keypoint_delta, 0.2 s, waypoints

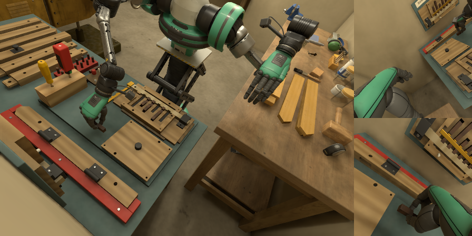R -180 633 427, 0 100 1, -58 1 -82, 2, tips 15 34 124, 16 58 125, 6 45 63, -10 42 56, -22 41 51. L 352 374 478, 0 100 0, 56 0 83, 96, tips 15 12 123, 21 -106 124, 4 -106 125, -13 -107 122, -28 -104 102. Base. Camera 1515, 16 77 62, 98 -21 0

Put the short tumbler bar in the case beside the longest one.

R502499508499501495500501506t502511497i501490497m500500500r500500500l500500500 L500500500 B500500500
